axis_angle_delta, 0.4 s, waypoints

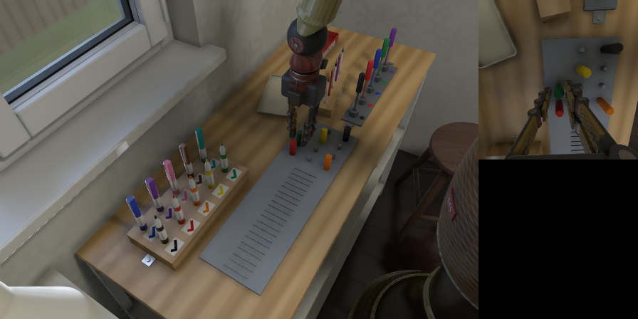R 510 -226 48, -1 0 -100, -94 35 1, 27. Camera 463 476 755, 19 -63 -76, -97 -23 -6

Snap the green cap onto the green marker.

position: -0.1 0.0 -0.2; rotation: -0.54 -0.84 -0.07 0.1; gripper: 0.0
